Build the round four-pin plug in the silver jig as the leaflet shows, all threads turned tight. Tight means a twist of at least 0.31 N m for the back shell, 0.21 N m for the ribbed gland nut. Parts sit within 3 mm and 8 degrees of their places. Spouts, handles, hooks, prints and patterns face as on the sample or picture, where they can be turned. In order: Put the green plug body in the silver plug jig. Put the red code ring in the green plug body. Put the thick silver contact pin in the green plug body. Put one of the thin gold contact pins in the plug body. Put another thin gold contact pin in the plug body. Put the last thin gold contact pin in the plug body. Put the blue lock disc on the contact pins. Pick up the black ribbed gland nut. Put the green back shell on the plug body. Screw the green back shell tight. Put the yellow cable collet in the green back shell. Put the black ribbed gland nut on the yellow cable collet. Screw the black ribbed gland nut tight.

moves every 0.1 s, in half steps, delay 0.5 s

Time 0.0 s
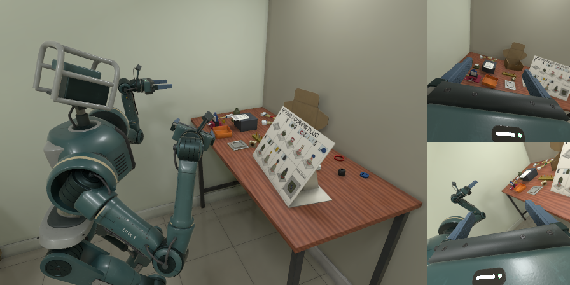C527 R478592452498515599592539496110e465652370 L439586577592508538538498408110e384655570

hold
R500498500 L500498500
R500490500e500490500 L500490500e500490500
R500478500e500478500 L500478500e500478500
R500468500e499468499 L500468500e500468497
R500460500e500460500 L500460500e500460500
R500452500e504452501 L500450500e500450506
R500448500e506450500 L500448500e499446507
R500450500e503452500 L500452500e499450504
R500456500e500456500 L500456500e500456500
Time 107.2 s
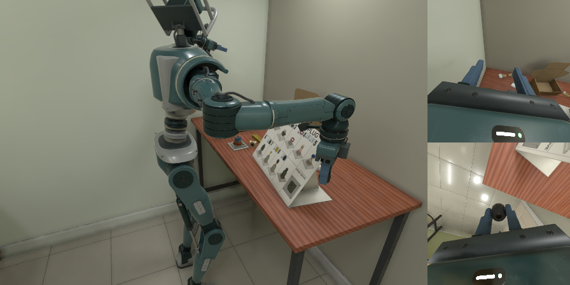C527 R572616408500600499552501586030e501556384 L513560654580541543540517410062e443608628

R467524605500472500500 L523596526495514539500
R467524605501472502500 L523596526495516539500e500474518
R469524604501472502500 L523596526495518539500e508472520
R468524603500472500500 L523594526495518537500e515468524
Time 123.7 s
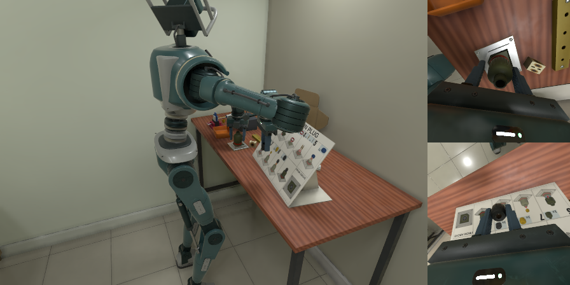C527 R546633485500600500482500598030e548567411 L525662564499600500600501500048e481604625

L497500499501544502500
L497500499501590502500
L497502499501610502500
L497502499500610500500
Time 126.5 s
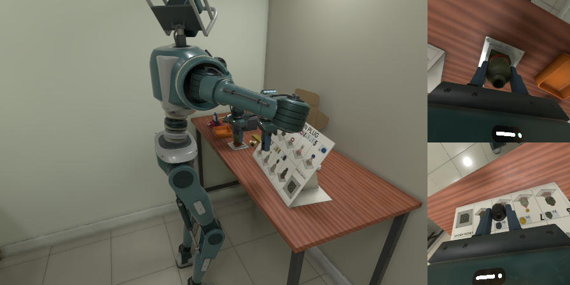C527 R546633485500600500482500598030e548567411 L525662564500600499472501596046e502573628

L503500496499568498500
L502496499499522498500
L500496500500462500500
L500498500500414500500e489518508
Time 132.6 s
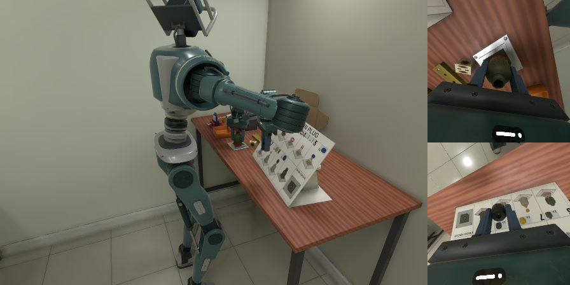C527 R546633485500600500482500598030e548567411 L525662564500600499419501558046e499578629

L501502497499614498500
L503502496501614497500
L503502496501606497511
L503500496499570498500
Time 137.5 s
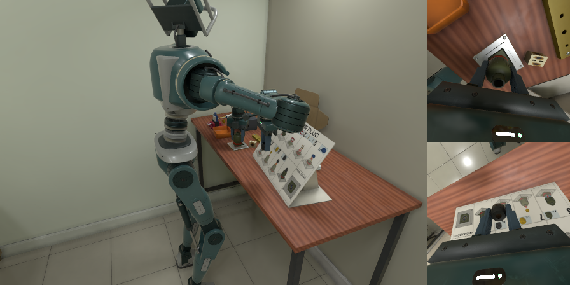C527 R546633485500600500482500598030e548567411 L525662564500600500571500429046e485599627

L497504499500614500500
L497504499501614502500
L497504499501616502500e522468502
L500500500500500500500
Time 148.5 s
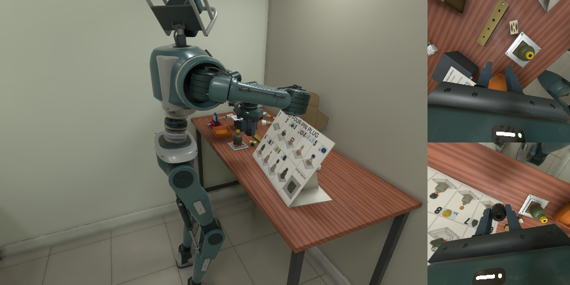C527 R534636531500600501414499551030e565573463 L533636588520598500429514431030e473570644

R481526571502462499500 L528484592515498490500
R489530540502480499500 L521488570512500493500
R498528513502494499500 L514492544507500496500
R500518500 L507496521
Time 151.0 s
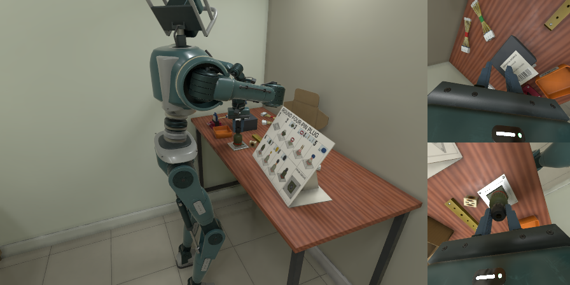C527 R525650564498600501400498495030e554579496 L545629627533592520433538436030e460564647

hold
hold
hold
hold
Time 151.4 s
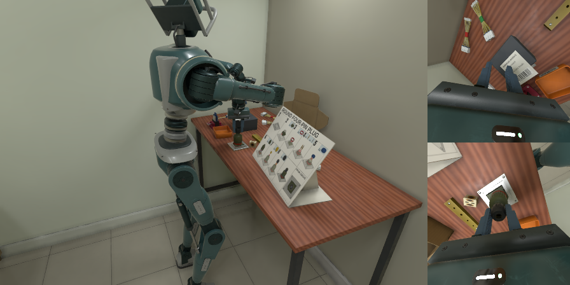C527 R525650564499600502400499495030e554579496 L545629626533592521433538436030e460564647

hold
R502502499
R503504496499500498500
R504504495
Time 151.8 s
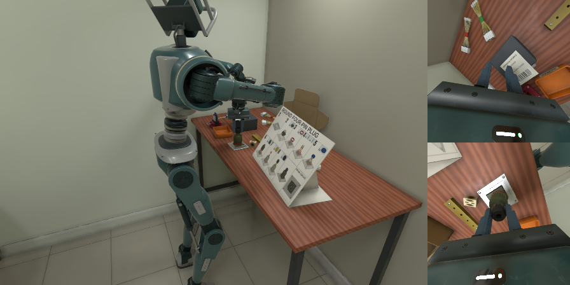C527 R525650564499600502400499495030e554579496 L545629627533592520433538436030e460564647

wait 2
R498500501
R498502501
R498508501
R498512501
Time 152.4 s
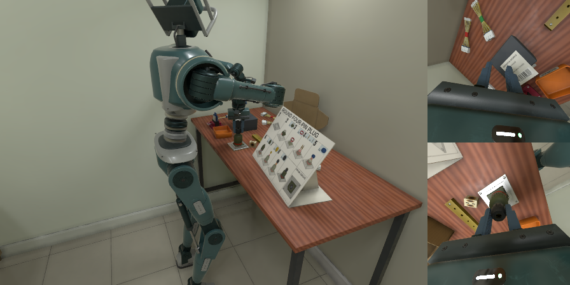C527 R525651564499600501400499495030e554579496 L545629627533592520433538436030e460564647

R500512500
hold
hold
R500510500500546500500
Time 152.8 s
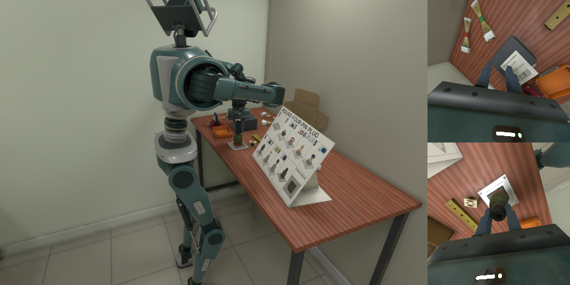C527 R525651564499600501400499495030e554580496 L545630627533592520433538436030e460564647

R500510500498590501500
R499510498499610503500
R499510498499612503500
R499510498499612503500e492534489
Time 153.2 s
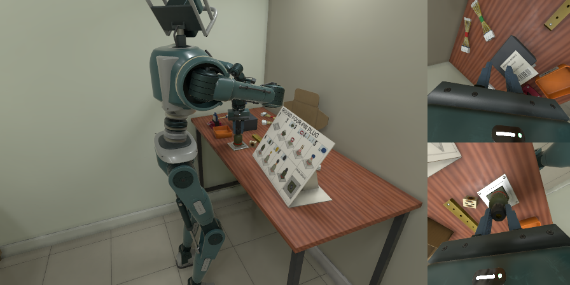C527 R525652564499600502400499495030e554580496 L545629627533592521433538436030e460564647

R499510498500612504500
R499510498500612504500
R497510499500612504500
R497512499502612504500
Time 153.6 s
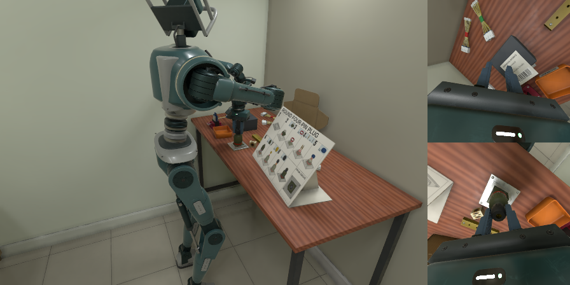C527 R525652564500600501422499562030e553583495 L545630627533592520433538436030e460564647

R497512499503612505500e485540485
R497512499503612505500
R497512499503614505500
R497512499504614503500
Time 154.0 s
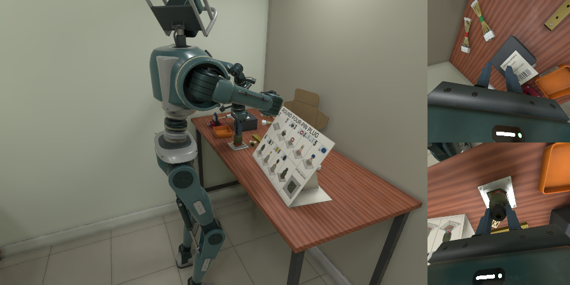C527 R525652564500600501491499600030e551589494 L545629627533592520433538436030e460564647

R498512501504612503500
R498512501502612504500e477542490
R498512501503612501500e472544490
R497512499503612501500e472542490
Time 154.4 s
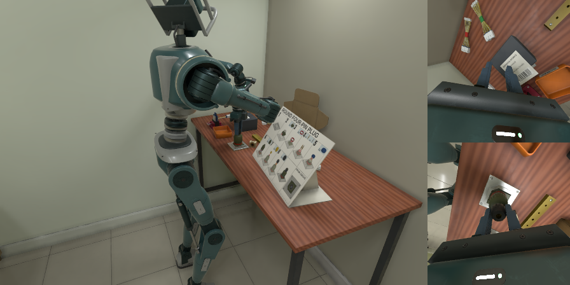C527 R525652564499600501574500568030e549595492 L545629627533592521433538436030e460564647

R499512498501612502500e470540491
R499512498501612502500e478528493
R499512498501612502500e490514494
R499512498501614502500e497506495
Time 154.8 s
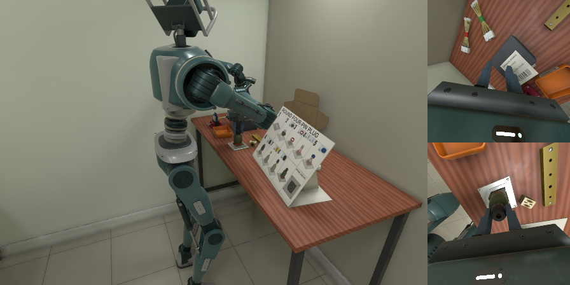C527 R525652564499600501600501504030e544602491 L545629627533592520433538436030e460564647

R499512498501614502500e498506496
R499512498501612502500e497506495
R499512498501612502500e498504496
R499512498501612502500e503500496
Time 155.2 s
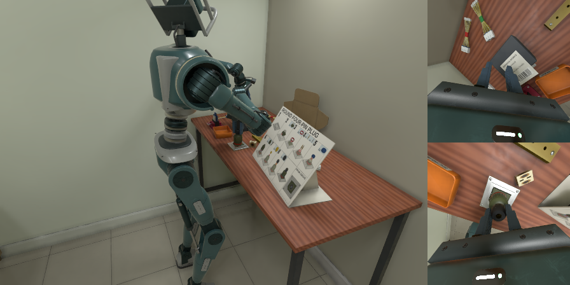C527 R525652564500600502564502423030e541607491 L545629627533592521433538436030e460564647

R499512498501612502500e493510495
R501514497501612502500
R499512498501606502512
R499508498501572502500
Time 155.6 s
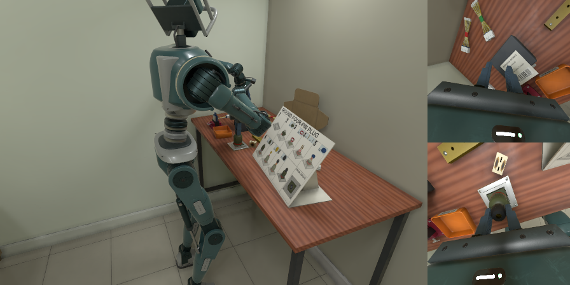C527 R525652564500600502498502400030e540607491 L545629627533592521433538436030e460564647

R500498500502526499500
R500494500502464499500
R501496502500414500500
R503500501500392500500
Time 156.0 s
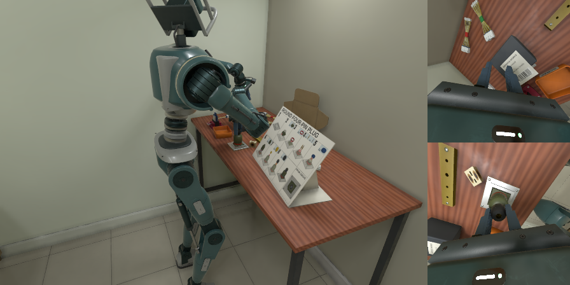C527 R525652564500600501427500431035e537610491 L545629627533592521433538436030e460564647

R503500501502390499500
R500500500501388497500
R498500501499388498500
R500500500500388500500
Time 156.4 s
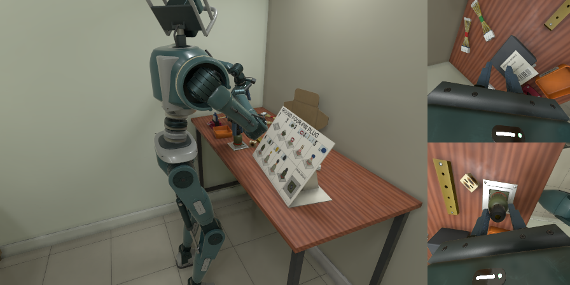C527 R525652564499600501441501420042e539608491 L545629627533592520433538436030e460564647

R501500502500390500500
R500500500500390500500
R500498500500388500500
R500498500500388500500
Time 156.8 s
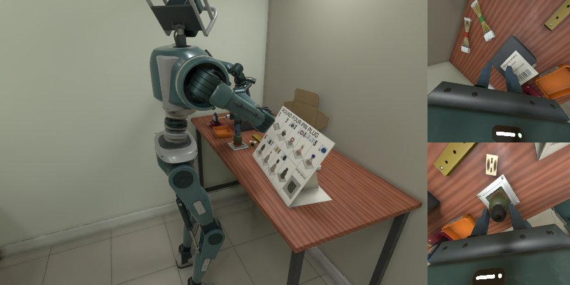C527 R525652564500600502528502404042e545601491 L545629627533592520433538436030e460564647

R500500500502388499500
R500500500502388499500e509480504
R501500502499388498500
R501500502499388498500
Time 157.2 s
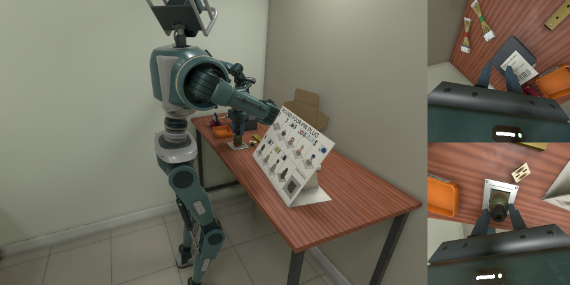C527 R525652564499600502584502446042e549594492 L545629627533592520433538436030e460564647

R500500500500390500500
R500500500500390500500
R500500500500388500500
R500498500500388500500
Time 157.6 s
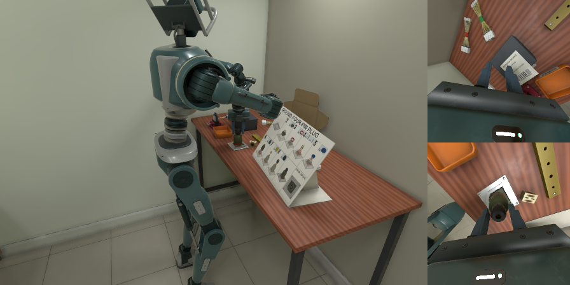C527 R525652564499600501594501535042e552589494 L545629627533592520433538436030e460564647

R500498500500388500500
R500500500502388499500
R500500500500388500500
R500500500500388500500
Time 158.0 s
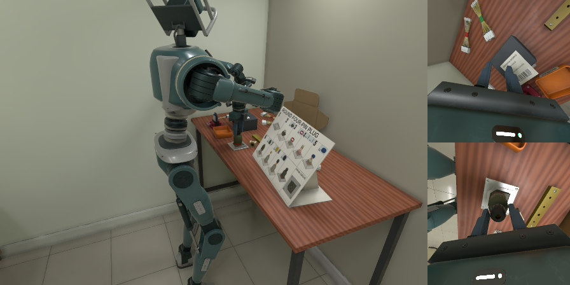C527 R525652564498600501538500592042e553583495 L545629627533592520433538436030e460564647

R501500502500388500500
R500500500500388500500
R500500500499388498500
R500500500501388497500
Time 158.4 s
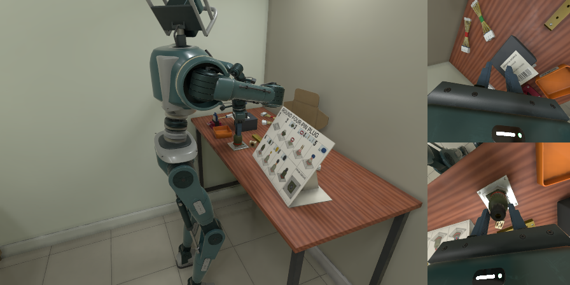C527 R525652564498600500459499591042e554579497 L545629627533592520433538436030e460564647

R500500500500396500479
R500500500500432500500
R501500502500470500500
R500500500500490500500
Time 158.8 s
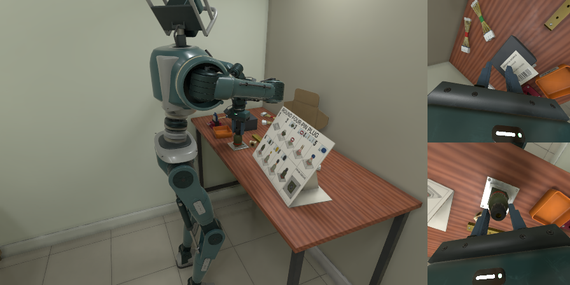C527 R525652564498600499409499541042e554575499 L545630627533592520433538436030e460564647

R500500500
hold
hold
hold
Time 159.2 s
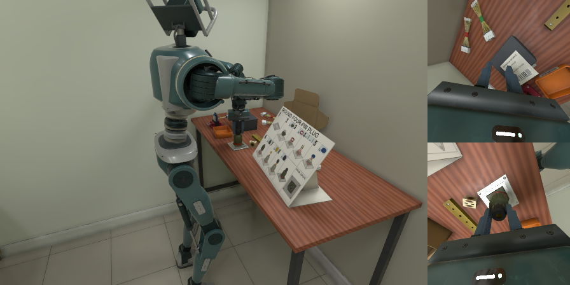C527 R525652564499600500401499490030e554573499 L545630627533592520433538436030e460564647

hold
R500500500500546500500
R500500500500592500500e499518494
R500500500500610500500
R500502500500612500500
R500502500501612502500
R499504498499612503500
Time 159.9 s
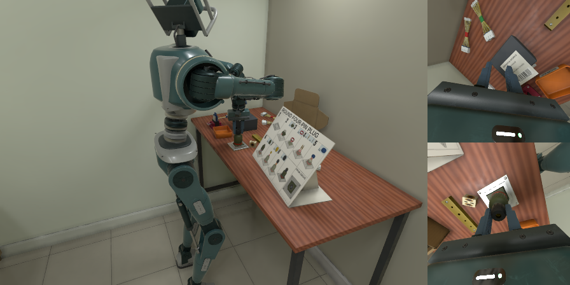C527 R525652564499600500400499492029e554573499 L545630627533592520433538436030e460564647

R499504498499612503500
R497506499501612502500
R497506499501610502500
R498506501499610503500
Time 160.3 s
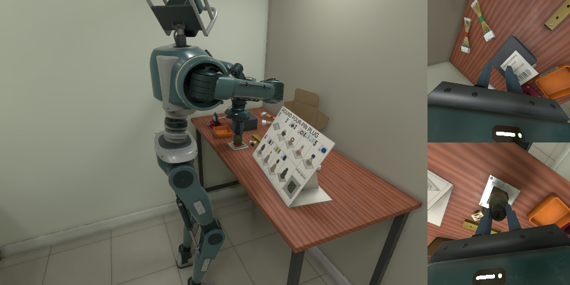C527 R525652564499600500425499566029e554577498 L545629627533592520433538436030e460564647

R498506501501612502500
R498506501501612502500e494530489
R498506501501612502500
R498506501501612502500
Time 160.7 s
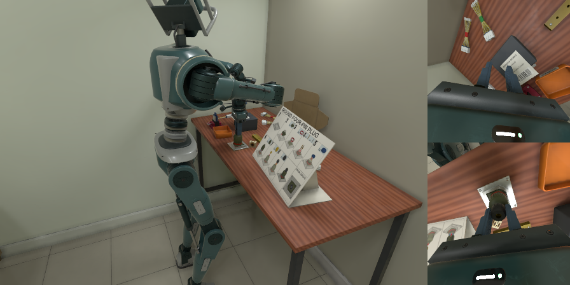C527 R525652564499600500508500600029e553580496 L545629627533592521433538436030e460564647

R498506501501612502500
R499506503501612502500
R499508503501612502500
R499508503500612500500
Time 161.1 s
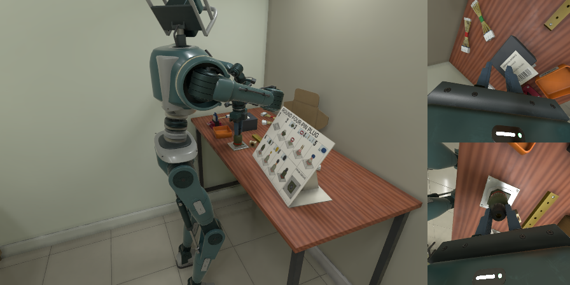C527 R525652564498600500571501570029e552585495 L545630626533592521433538436030e460564647

R501508502500612500500e484536491
R501508502500612500500e482538491
R500508500500612500500e482536491
R500508500500610500500e481534494
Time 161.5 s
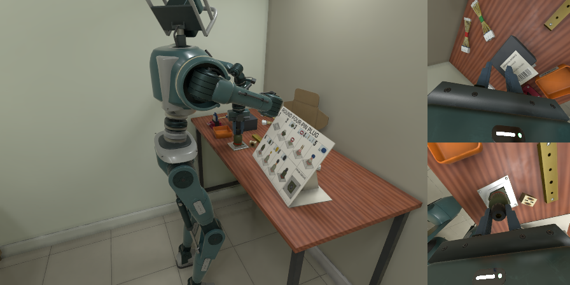C527 R525652564498600500599502485029e551590494 L545629626533592521433538436030e460564647

R502508499500610500500e478534493
R502508499500612500500
R502508499498612501500
R501508497498612501500
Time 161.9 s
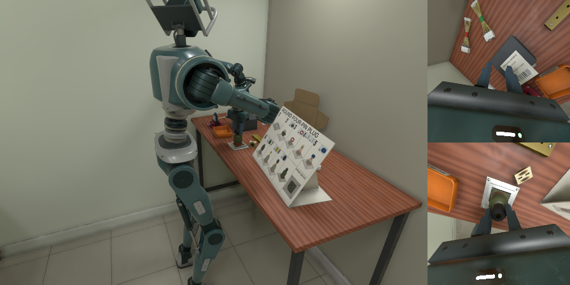C527 R525652564499600500565501424029e547597493 L545629627533592521433538436030e460564647

R501508497498612501500
R500508496498604501512
R498506496498570501500
R500498500500524500500
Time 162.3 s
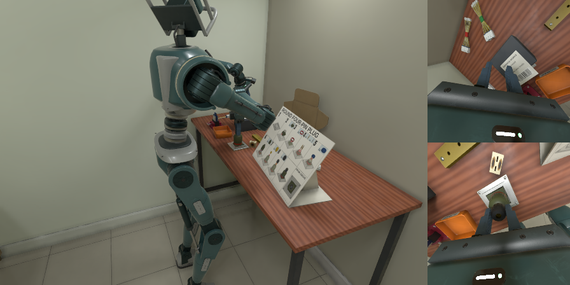C527 R525652565499600501479500402029e543604492 L545629627533592521433538436030e460564647

R499496503500462500500
R501498502500414500500
R502500499500392500500
R502500499500390500500
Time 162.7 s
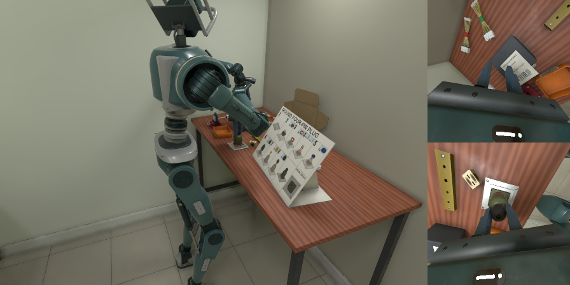C527 R525653564499600500423499436040e538609491 L545630627533592520433538436030e460564647

R500500500501388502500
R500500500501388502500
R500498500500388500500
R499498503502388499500e515476503
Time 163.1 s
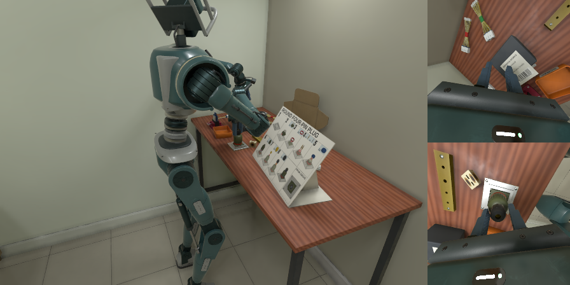C527 R525652564499600500450500414041e542605492 L545629627533592520433538436030e460564647

R499500503501388502500
R500500500501390502500
R500500500500390500500
R500500500500388500500
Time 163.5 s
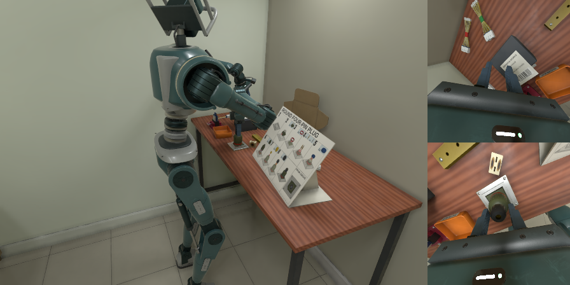C527 R525652564499600500539500408041e547598492 L545629627533592520433538436030e460564647

R501498502500388500500
R501498502501388502500
R500500500501388502500
R500500500500388500500
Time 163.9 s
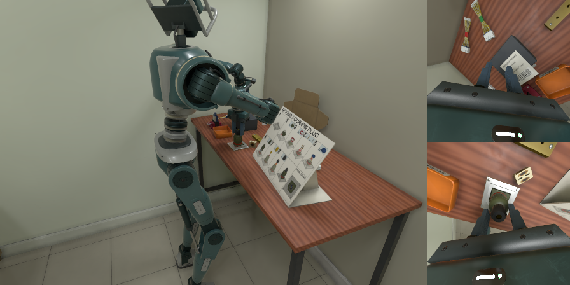C527 R525652564498600501590502456041e550592493 L545630627533592520433538436030e460564647

R500500500502388499500
R500500500501390502500
R500500500501390502500
R500500500500388500500
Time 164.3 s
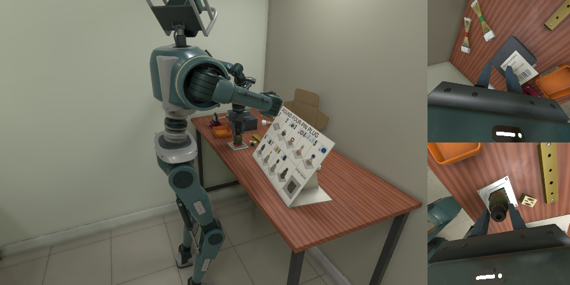C527 R525652564498600500593502536041e552586495 L545629627533592520433538436030e460564647

R500500500500388500500
R501500502500388500500
R500498500500388500500
R502498499500388500500
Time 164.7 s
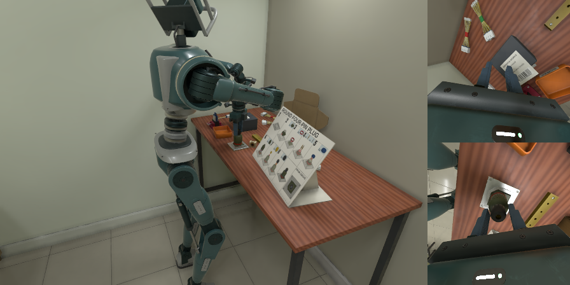C527 R525652564498600500538501593041e553581496 L545629627533592520433538436030e460564647

R500500500500388500500
R500500500500388500500
R500500500500388500500
R500500500500396500479
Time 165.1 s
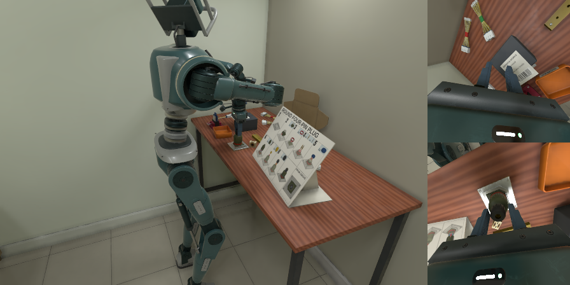C527 R525653564498600499457500590041e554577498 L545630627533592520433538436030e460564647

R500500500500432500500
R500500500500470500500
hold
R500500500500498500500
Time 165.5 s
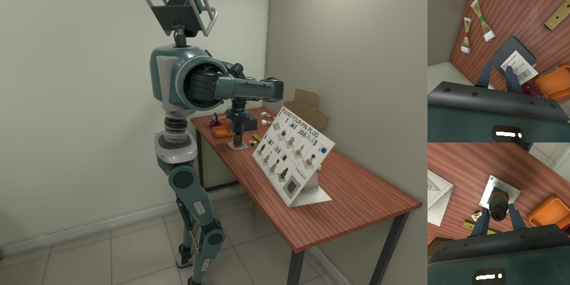C527 R525652564499600499405499530041e554574499 L545630627533592520433538436030e460564647

hold
hold
hold
hold
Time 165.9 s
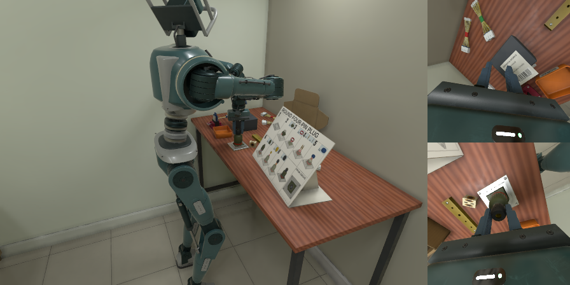C527 R525652564499600499401499488030e554573500 L545630627533592520433538436030e460564647

R500500500500546500500e500512496
R500500500500592500500
R500502500500610500500
R500502500500612500500
R500504500500612500500
R500504500500612500500
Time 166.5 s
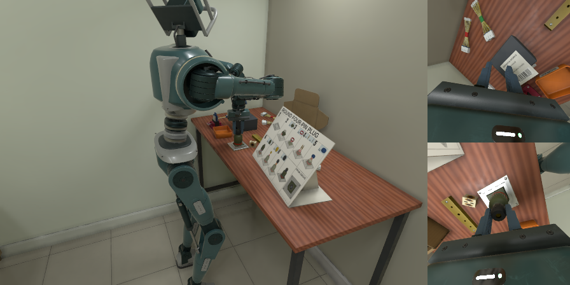C527 R525652564499600499401499510029e554574499 L545630627533592520433538436030e460564647

R500504500500612500500
R500506500500612500500
R500506500500612500500
R500506500500612500500e495528491
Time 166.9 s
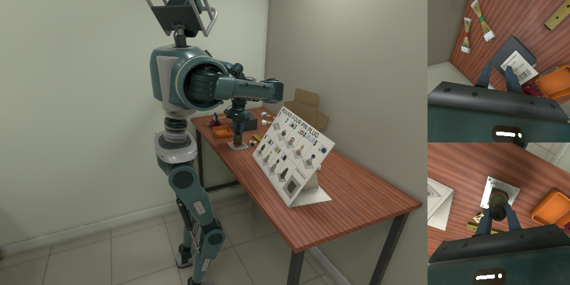C527 R525652564498600499439500580029e554577498 L545629627533592520433538436030e460564647

R500506500500612500500
R500506500500612500500
R500506500500612500500
R500508500500612500500
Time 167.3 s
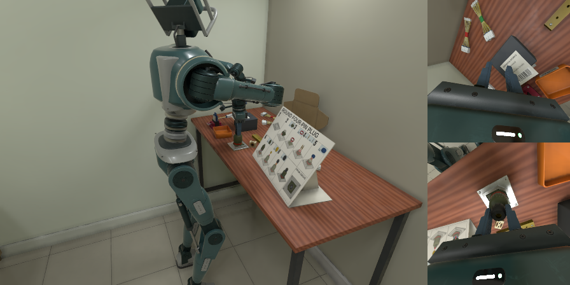C527 R525652564498600500517501599029e553580497 L545629627533592521433538436030e460564647

R500508500500612500500
R500508500500612500500
R500508500498612501500
R500508500498612501500e484534495
